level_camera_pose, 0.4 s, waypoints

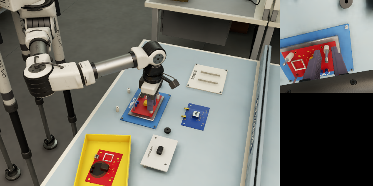R 48 778 879, 0 100 0, -34 0 -94, 22. Base. Camera 837, 0 63 77, 100 -1 0
R512695470500600500466500406022 B500500500

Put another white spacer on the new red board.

R507686471500600500466500406022
